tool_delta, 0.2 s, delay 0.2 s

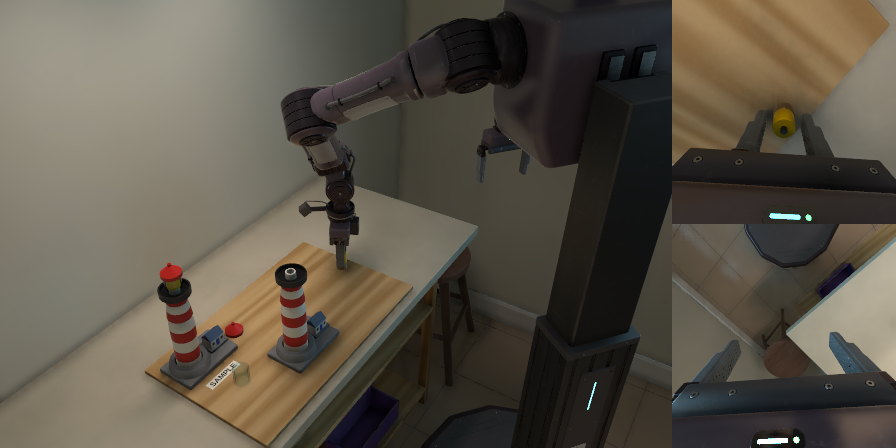R 401 807 1408, 0 100 0, -96 0 -30, 110. L -7 977 1296, 0 100 0, 8 0 100, 43. Base. Camera 1021, -1 56 83, 100 2 0

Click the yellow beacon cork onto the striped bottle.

R500500500 L500500500501501500471 B500500500
